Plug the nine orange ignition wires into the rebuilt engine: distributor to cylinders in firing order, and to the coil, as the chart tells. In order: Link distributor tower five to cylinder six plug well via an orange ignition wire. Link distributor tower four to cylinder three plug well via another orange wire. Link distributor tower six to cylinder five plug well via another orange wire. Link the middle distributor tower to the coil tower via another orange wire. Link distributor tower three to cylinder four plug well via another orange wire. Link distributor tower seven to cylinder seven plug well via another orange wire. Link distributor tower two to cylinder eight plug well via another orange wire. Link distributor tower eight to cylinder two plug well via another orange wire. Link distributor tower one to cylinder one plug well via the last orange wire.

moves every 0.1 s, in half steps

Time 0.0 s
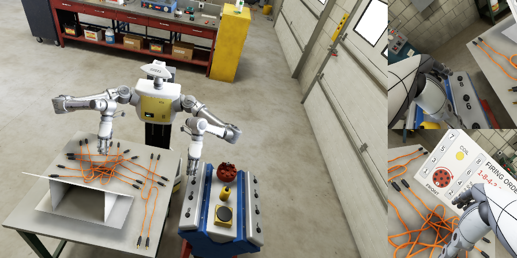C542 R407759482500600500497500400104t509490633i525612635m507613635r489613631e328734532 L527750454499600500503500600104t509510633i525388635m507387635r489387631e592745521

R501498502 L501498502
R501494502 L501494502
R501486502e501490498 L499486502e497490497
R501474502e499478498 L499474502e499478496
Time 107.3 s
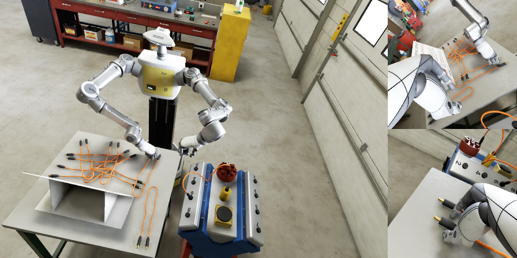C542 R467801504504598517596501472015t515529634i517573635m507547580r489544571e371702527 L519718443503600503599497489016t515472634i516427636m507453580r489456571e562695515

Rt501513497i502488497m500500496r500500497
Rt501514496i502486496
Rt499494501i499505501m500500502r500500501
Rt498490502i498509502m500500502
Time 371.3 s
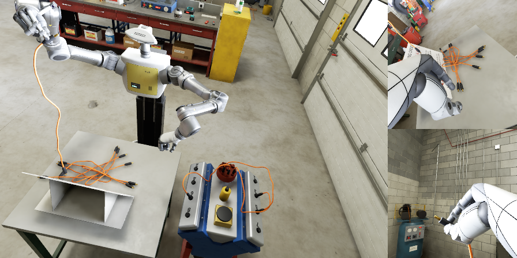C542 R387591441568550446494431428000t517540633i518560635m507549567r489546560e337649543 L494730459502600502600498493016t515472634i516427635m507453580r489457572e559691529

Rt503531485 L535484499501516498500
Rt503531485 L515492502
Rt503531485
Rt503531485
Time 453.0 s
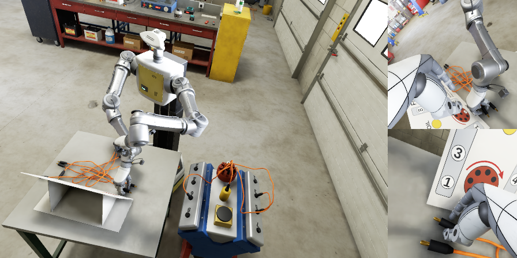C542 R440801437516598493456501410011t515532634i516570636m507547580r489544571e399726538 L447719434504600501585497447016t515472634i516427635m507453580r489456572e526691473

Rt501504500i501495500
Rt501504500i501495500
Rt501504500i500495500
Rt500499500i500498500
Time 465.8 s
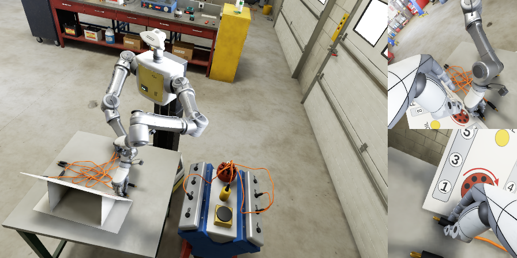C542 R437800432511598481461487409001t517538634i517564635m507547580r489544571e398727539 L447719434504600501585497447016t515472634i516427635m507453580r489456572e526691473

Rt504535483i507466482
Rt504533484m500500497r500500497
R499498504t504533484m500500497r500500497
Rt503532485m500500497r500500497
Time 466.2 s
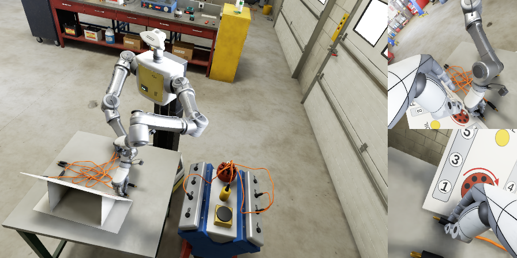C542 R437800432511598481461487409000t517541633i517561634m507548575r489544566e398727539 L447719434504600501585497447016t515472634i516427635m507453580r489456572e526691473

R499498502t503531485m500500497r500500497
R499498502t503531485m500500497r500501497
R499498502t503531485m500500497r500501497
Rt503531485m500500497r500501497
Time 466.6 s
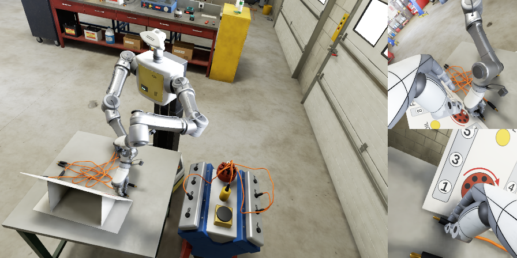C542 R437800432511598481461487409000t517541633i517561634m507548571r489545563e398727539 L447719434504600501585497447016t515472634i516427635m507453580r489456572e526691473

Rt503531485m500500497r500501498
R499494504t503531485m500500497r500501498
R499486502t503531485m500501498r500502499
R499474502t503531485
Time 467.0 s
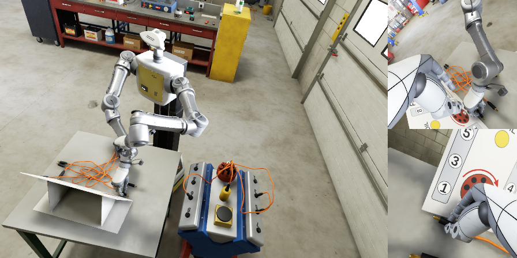C542 R437799431511598481461487409000t517541633i517561634m507548568r489546560e398726539 L447719434504600501585497447016t515472634i516427635m507453580r489456572e526691473

R499460504t503531485m500501499
R500458506t503531485
R499466504t503531485e498476492
R499478504t503531485
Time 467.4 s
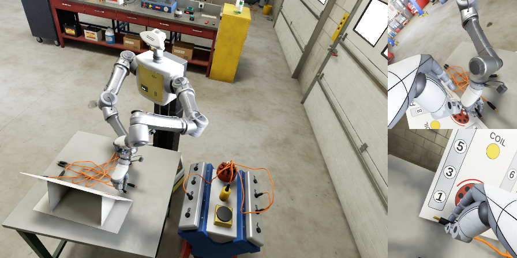C542 R437792431511598481461486409000t517541633i517561634m507549568r489547560e395721538 L447719434504600501585497447016t515472634i516427635m507453580r489456572e526691473

R501488504t503531485
Rt503531485
Rt503531485
Rt503531485
R495494505t503531485
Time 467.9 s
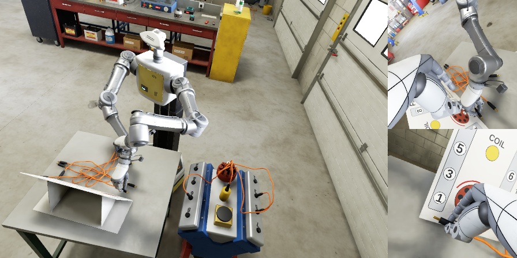C542 R437791431511598481461487409000t517541633i517561634m507549568r489547560e394720537 L447719434504600501585497447016t515472634i516427635m507453580r489456572e526691473

R492488508t503531485
R487476514t503531485
R483466521498500499500t503531485
R475452529496498499500t503531485
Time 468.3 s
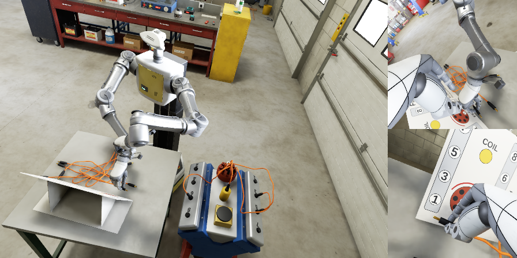C542 R435787433511597480460486409000t517541633i517561634m507549568r489547560e389717538 L447719434504600501585497447016t515472634i516427635m507453580r489456572e526691473

R468442535496498499500t503531485
R462432537t503531485e430456516
R461430539498500499500t503531485e432450518
R461428539495498497500t503531485e436452517
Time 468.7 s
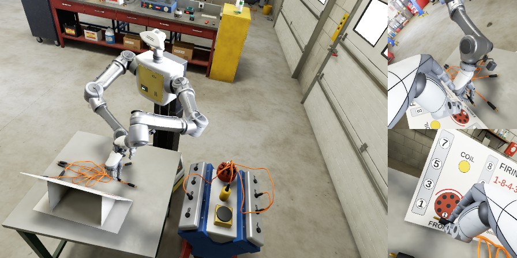C542 R429776439512597477461483409000t517541633i517561634m507549568r489547560e373709540 L447719434504600501585497447016t515472634i516427635m507453580r489456572e526691473

R461428539t503531485e438454522
R456428538498498499500t503531485e442456523
R454432537496498499500t503531485e442458530
R449434536t503531485e442460532
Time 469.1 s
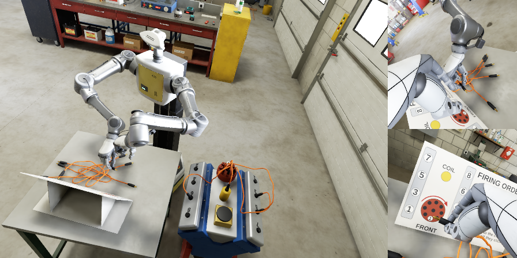C542 R419760447513595473462480410000t517541633i517561634m507549568r489547560e359699546 L447719434504600501585497447016t515472634i516427635m507453580r489456572e526691473

R445438535498500499500t503531485e447462534
R440442530498500499500t503531485e444466539 L497500505
R437442527495498497500t503531485e445466543 L494504508
R432448526495498497500t503531485 L485514514500502500500
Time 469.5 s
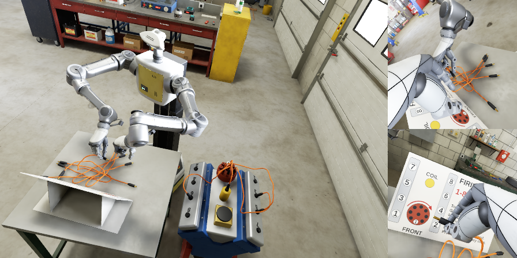C542 R407748452515594470462478410000t517541633i517561634m507549568r489547560e347691554 L446720434504600501585497447016t515472634i516427635m507453580r489456572e526691473

R430450526496498499500t503531485 L473522522500504500500
R428452525496500499500t503531485 L460534529499508498500
R428452525496500499500t503531485e457474548 L450548538499508498500
R426452525496498499500t503531485e459474550 L441556542500508500500
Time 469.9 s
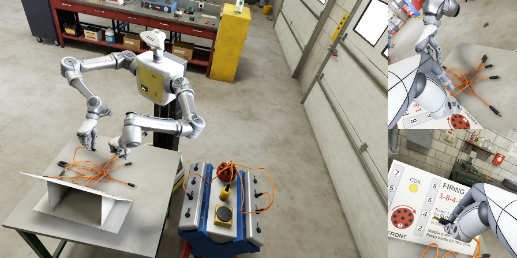C542 R392738457516593467462475411000t517541633i517561634m507549568r489547560e336686565 L439727439505600501582496443016t515472634i516427635m507453580r489456572e522695472

R428456525496498499500t503531485e462476551 L437558545501510502500
R424462524495500497500t503531485e466482550 L437558545499512502500
R422470525495500497500t503531485 L437560545498510501500
R420476525496498499500t503531485 L437560545498510501500
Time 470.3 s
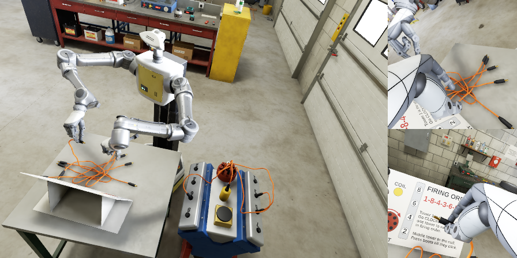C542 R377730461517592464463472412000t517541633i517561634m507549568r489547560e328682576 L425740447505600501578496437016t515472634i516427635m507453580r489456572e515703471

R417484524496498499500t503531485 L436560548501510502500
R415488524496498499500t503531485 L437560545501510504500e451534502
R417490524496500499500t502531485 L437560545499510504500
R425492522496500499500t502531485e480500542 L443564542499510502500
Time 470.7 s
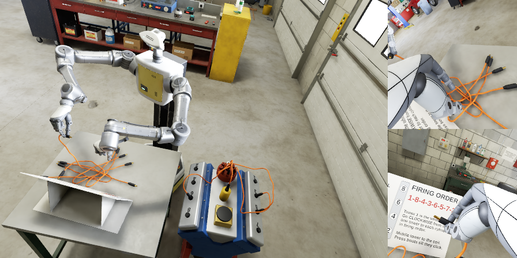C542 R359727465518590461464470412000t517541633i517561634m507549568r489547560e321682588 L412753456504600500573498432016t515472634i516427635m507453580r489456572e505710471

R439494518496500499500t502531485e486500533 L452570537499510502500
R454494514t502531485 L464576528499510504500
R470496510t502531485 L476582521499510504500
R485496506t502531485 L487580514499510504500
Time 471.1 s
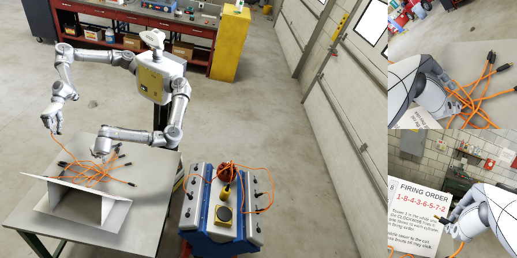C542 R348727467519589459463468413000t517541633i517561634m507549568r489547560e318681594 L403769462502600500568499427016t515472634i516427635m507453580r489456572e497719473

R497498503500500500500t502531485 L496568507499508504500
Rt502531485 L501550502
Rt502531485i506468483 L501534502501504502500
Rt502531485 L501518502
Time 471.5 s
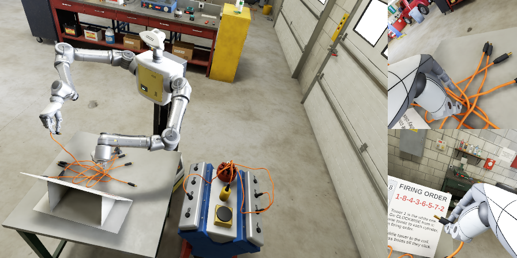C542 R348727467519589459463468413000t517541633i517561634m507549568r489547560e318681595 L402781462500600500565500424016t515472634i516427635m507453580r489456572e495726475

Rt502531485
Rt503531485
Rt503531485
Rt503531485
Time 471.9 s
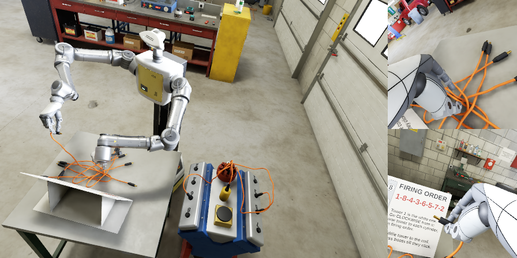C542 R348727467519589459463468413000t517541633i518561635m507549568r489547560e318681595 L402782462500600500564500423016t515472634i516427635m507453580r489456572e495726475

Rt503531485
Rt503531485 L502498501
R502498501t503531485 L504498501
Rt503531485
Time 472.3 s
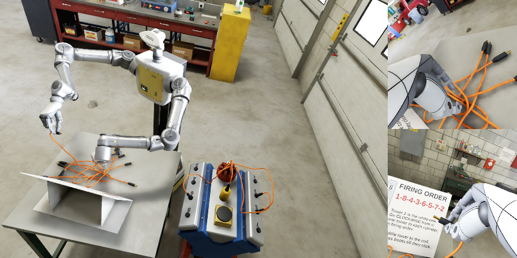C542 R348727467519589459463468413000t517541633i518561635m507549568r489547560e318681594 L402782462500600500564500423016t515472634i516427635m507453580r489456572e495726475

Rt503531485
Rt503531485
R502498501t503531485
Rt503531485
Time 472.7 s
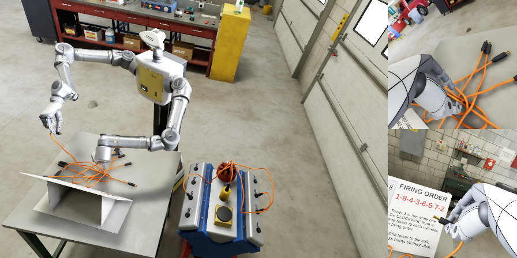C542 R348727467519589459463468413000t517541633i518561635m507549568r489547560e318681594 L402782462500600500564500423016t515472634i516427635m507453580r489456572e495726475

Rt503531485
Rt503531485
Rt503531485
Rt503531485
Rt503531485
Rt503531485
Rt503531485
Rt503531485
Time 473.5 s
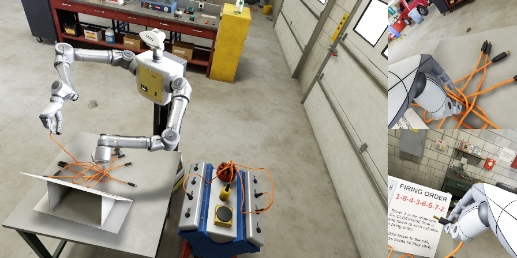C542 R348727467519589459463468413000t517541633i518561635m507549568r489547560e318681594 L402782462500600500564500423016t515472634i516427635m507453580r489456572e495726475

Rt503531485
Rt503531485
Rt503531485
Rt503531485
Rt503531485
Rt504531485
Rt504531485
Rt504531485
Rt504531485
Rt504531485
Rt504531485
Rt504531485
Rt504531485
Rt504531485
Rt504531485
